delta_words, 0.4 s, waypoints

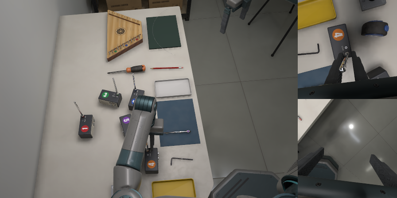R 362 914 945, 0 100 0, 77 0 64, 128. L -48 1055 384, -1 97 -23, -100 0 5, 23. Camera 1126, -4 86 51, 100 4 0

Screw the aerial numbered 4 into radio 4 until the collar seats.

R right 0 L left 7 near 4 ccw 65
